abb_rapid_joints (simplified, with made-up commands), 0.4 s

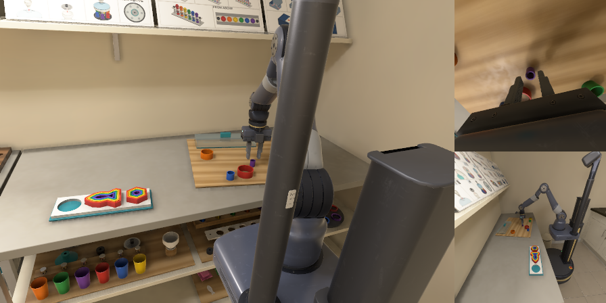R joints 16 42 83 0 54 -5, 523 -133 56, 0 0 -100, -19 -98 0, 34. Torso joints 514. Base. Camera -360 388 558, 82 -37 -44, -38 -92 7
MoveAbsJ [16.2,42.3,82.9,0.3,54.5,-5.4], v10, fine, tool0;
g_MoveTo 33.6;
Set_torso [513.9];
Set_base [0.0,0.0,0.0];

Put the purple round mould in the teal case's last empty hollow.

MoveAbsJ [16.2,44.1,83.4,0.2,52.2,-5.4], v50, fine, tool0;
g_MoveTo 29.4;
Set_base [0.0,-0.1,0.0];
